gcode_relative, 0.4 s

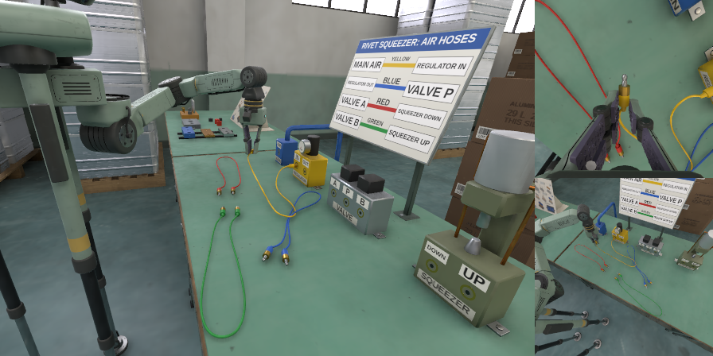R 663 -73 101, 0 -1 -100, 69 -73 0, 13. Base. Camera 172 -899 382, 52 76 -38, 83 -55 4

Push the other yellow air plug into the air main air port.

G91 G1 X52.6 Y52.7 Z-10.9 A-0.2 B0.2 C-38.4 S0.3
